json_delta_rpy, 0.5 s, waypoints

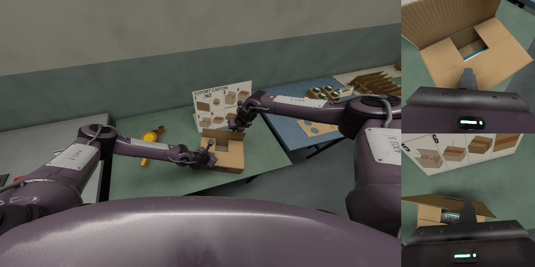R 571 -184 199, 26 4 -97, 15 -99 0, 0. L 443 -61 120, 47 -41 -78, -66 -75 0, 0. Base. Camera 125 1 846, 54 1 -84, 2 -100 0

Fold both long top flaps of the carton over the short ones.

{"right": {"position": {"x": -40.8, "y": 4.4, "z": -17.4}, "rotation": {"roll": 0.0, "pitch": -0.1, "yaw": -0.1}}, "left": {"position": {"x": -2.0, "y": 1.5, "z": -6.5}, "rotation": {"roll": 0.5, "pitch": 0.5, "yaw": -0.1}}, "base": {"forward": 0.1, "left": -0.1, "turn_left": 0.0}}
